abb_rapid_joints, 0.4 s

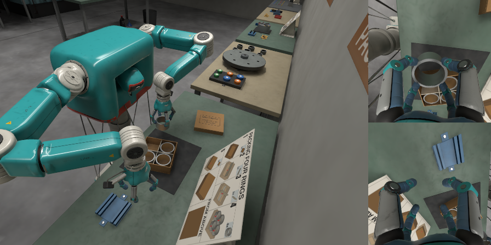R joints 47 85 -45 118 90 -87 -67, 383 -395 162, 1 1 -100, -35 94 1, 70, tips 0 -42 123, 41 0 123, 0 42 123, -41 0 123. L joints 97 21 -91 115 -91 71 161, 277 -8 120, 0 0 -100, 67 74 0, 61, tips 0 38 123, 38 0 123, 0 -37 123, -37 0 123. Torso joints 478. Base. Camera 607 -690 766, -23 72 -65, 92 38 9
T_ROB_R: MoveAbsJ [46.5,85.4,-45.2,117.7,90.3,-86.6,-67.2], vmax, fine, tool0;
T_ROB_R: g_MoveTo 69.8;
T_ROB_R: Set_thumb [0.0,-41.6,123.0];
T_ROB_R: Set_index [41.1,0.0,123.1];
T_ROB_R: Set_middle [0.0,41.5,122.9];
T_ROB_R: Set_ring [-41.3,0.0,123.2];
T_ROB_L: MoveAbsJ [97.2,20.5,-90.6,114.9,-90.9,71.3,160.6], vmax, fine, tool0;
T_ROB_L: g_MoveTo 61.4;
T_ROB_L: Set_thumb [0.0,37.8,123.0];
T_ROB_L: Set_index [37.6,0.0,123.0];
T_ROB_L: Set_middle [0.0,-36.9,123.0];
T_ROB_L: Set_ring [-37.1,0.0,123.0];
Set_torso [478.4];
Set_base [0.0,0.0,0.0];

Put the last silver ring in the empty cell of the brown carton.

T_ROB_R: g_MoveTo 69.7;
T_ROB_R: Set_thumb [0.0,-41.8,123.0];
T_ROB_R: Set_index [41.2,0.0,123.2];
T_ROB_R: Set_middle [0.0,41.3,123.0];
T_ROB_R: Set_ring [-41.4,0.0,123.2];
T_ROB_L: MoveAbsJ [98.7,4.3,-88.1,95.7,-88.1,72.9,166.8], vmax, fine, tool0;
T_ROB_L: g_MoveTo 46.3;
T_ROB_L: Set_thumb [0.0,24.8,120.0];
T_ROB_L: Set_index [19.6,0.0,118.0];
T_ROB_L: Set_middle [0.0,-20.0,118.1];
T_ROB_L: Set_ring [-18.5,0.0,118.0];
Set_base [-0.2,0.0,0.0];
